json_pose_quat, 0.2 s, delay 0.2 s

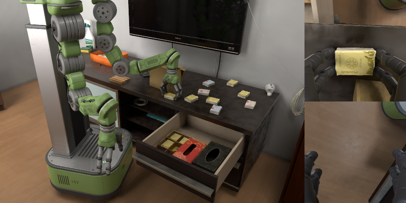R 318 -415 545, 0 0 -100, 0 100 0, 126, tips 18 -74 147, 18 74 147, -18 74 147, -18 -74 147. L 446 268 519, 0 0 -100, -93 37 0, 68, tips 18 42 147, 18 -42 147, -18 -43 147, -18 42 147. Base. Camera 687 -1204 1271, -21 86 -47, 97 24 0
{"right": {"position": [0.318, -0.415, 0.545], "rotation": [0.001, 0.000, -1.000, -0.001], "gripper": 0.126, "thumb": [0.018, -0.074, 0.147], "index": [0.018, 0.074, 0.147], "middle": [-0.018, 0.074, 0.147], "ring": [-0.018, -0.074, 0.147]}, "left": {"position": [0.446, 0.268, 0.519], "rotation": [0.002, 0.562, -0.827, 0.000], "gripper": 0.068, "thumb": [0.018, 0.042, 0.147], "index": [0.018, -0.042, 0.147], "middle": [-0.018, -0.043, 0.147], "ring": [-0.018, 0.042, 0.147]}, "base": [0.000, 0.000, 0.000]}

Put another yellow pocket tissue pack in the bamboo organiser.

{"left": {"position": [0.449, 0.261, 0.537], "rotation": [0.002, 0.558, -0.830, 0.000], "gripper": 0.063, "thumb": [0.018, 0.040, 0.147], "index": [0.018, -0.040, 0.147], "middle": [-0.018, -0.041, 0.147], "ring": [-0.018, 0.040, 0.147]}}
